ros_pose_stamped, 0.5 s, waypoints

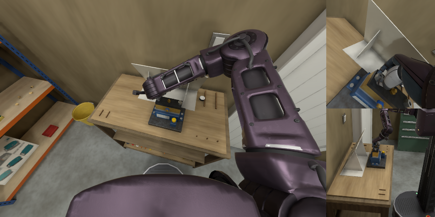R 488 30 192, 1 0 -100, 98 -19 1, 2, tips 5 30 104, 14 51 105, 5 38 52, -8 35 47, -18 35 43. Base. Head 0 57. Camera 122 1 654, 54 0 -84, 0 -100 0
pose: {position: {x: 0.4877, y: 0.0298, z: 0.1921}, orientation: {x: 0.773, y: 0.635, z: 0.004, w: 0.001}}
gripper: {position: 0.0021}
thumb: {thumb_x: 0.0053, thumb_y: 0.0297, thumb_z: 0.1036}
index: {index_x: 0.0142, index_y: 0.0508, index_z: 0.1046}
middle: {middle_x: 0.0053, middle_y: 0.0380, middle_z: 0.0525}
ring: {ring_x: -0.0083, ring_y: 0.0355, ring_z: 0.0471}
little: {little_x: -0.0185, little_y: 0.0351, little_z: 0.0431}
base: {forward: 0.0000, left: 0.0000, turn_left: 0.000}
head: {pan: 0.001, tilt: 0.997}

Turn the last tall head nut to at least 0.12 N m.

pose: {position: {x: 0.4872, y: 0.0276, z: 0.1926}, orientation: {x: 0.789, y: 0.614, z: 0.002, w: 0.003}}
gripper: {position: 0.0000}
thumb: {thumb_x: 0.0249, thumb_y: 0.0639, thumb_z: 0.0835}
index: {index_x: 0.0202, index_y: 0.0221, index_z: 0.0887}
middle: {middle_x: 0.0053, middle_y: 0.0376, middle_z: 0.0527}
ring: {ring_x: -0.0083, ring_y: 0.0364, ring_z: 0.0471}
little: {little_x: -0.0181, little_y: 0.0347, little_z: 0.0435}
base: {forward: 0.0000, left: 0.0001, turn_left: 0.000}
head: {pan: -0.001, tilt: 0.997}
